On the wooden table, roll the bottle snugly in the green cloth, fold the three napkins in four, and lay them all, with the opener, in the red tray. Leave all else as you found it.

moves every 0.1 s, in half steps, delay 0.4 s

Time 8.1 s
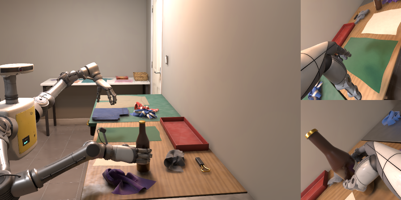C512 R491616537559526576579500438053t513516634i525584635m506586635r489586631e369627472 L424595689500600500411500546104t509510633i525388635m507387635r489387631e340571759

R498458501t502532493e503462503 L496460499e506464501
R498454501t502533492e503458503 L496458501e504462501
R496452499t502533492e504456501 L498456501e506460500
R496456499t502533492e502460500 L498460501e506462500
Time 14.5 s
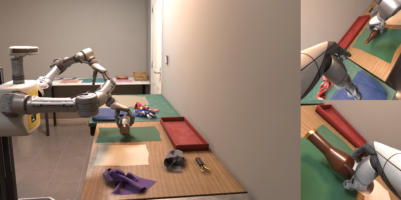C512 R460624655515598484599486507053t513516634i525584635m507585636r489585631e423574572 L410574733500600500406500534104t509510633i525388635m507387635r489387631e317549791

R496496499498500500500t498533492
Rt498533492
R499494498t498533492r500496500
R498496500t498533492
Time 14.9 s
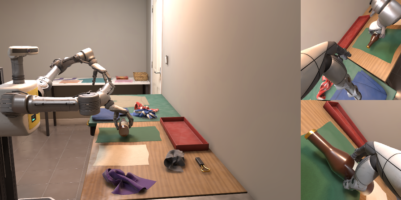C512 R458629658516596476598486511053t513516634i525584635m507585636r489585631e423574579 L410574733500600500406500534104t509510633i525388635m507387635r489387631e317549791

R498498500t498533492
R498500500t498533492
R499502498t498533492r500495499
R499504498t498533492
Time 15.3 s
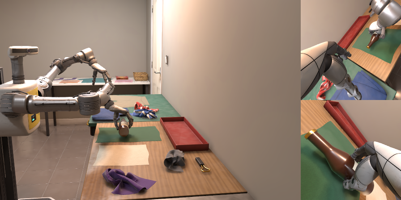C512 R458628658516596475598486510053t513516634i525584635m507585636r489585632e423574580 L410574732500600500406500534104t509510633i525388635m507387635r489387631e317549791

R497502497t498533492
R497502497t498533492
R499502498t498533492
R498502500t498533492
